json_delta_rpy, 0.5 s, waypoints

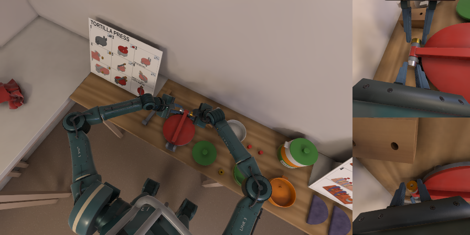R 591 80 40, 20 48 -85, -96 -7 -27, 31. L 582 163 38, 46 -55 -70, -86 -8 -50, 21. Base. Camera 217 4 923, 33 16 -93, 47 -88 2

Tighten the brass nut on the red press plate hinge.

{"right": {"position": {"x": -1.0, "y": 0.5, "z": -2.4}, "rotation": {"roll": 0.6, "pitch": -13.2, "yaw": 0.2}}, "left": {"position": {"x": 0.2, "y": 0.2, "z": 0.2}, "rotation": {"roll": 0.1, "pitch": 0.0, "yaw": -0.1}, "grip": 0.00}, "base": {"forward": 0.0, "left": 0.1, "turn_left": 0.0}}
